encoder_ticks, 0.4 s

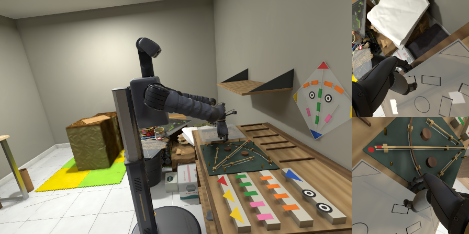R joints 63 -10 -84 50 59 -91 161, 537 99 882, 9 45 -89, -16 -88 -45, 28, tips 15 26 124, 23 69 125, 6 70 125, -10 41 66, -21 39 59. L joints 61 46 -75 61 66 -75 96, 590 393 879, -9 -46 -88, -16 -87 47, 28, tips 15 -25 125, 23 -69 125, 6 -68 125, -10 -40 66, -21 -39 60. Torso joints 802. Base. Camera 19 -1043 1427, 15 95 -27, 98 -18 -11
2766,1938,1095,2620,2723,1017,3884,28,15,26,124,23,69,125,6,70,125,-10,41,66,-21,39,59,2737,2573,1193,2743,2802,1191,3143,28,15,-25,125,23,-69,125,6,-68,125,-10,-40,66,-21,-39,60,802,0,0,2048

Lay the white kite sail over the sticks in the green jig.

2762,1931,1096,2610,2722,1028,3881,28,15,26,124,23,69,125,6,69,126,-10,41,66,-21,39,60,2736,2575,1193,2753,2800,1188,3152,29,15,-25,125,23,-69,125,6,-69,125,-10,-40,66,-21,-39,60,802,0,0,2048
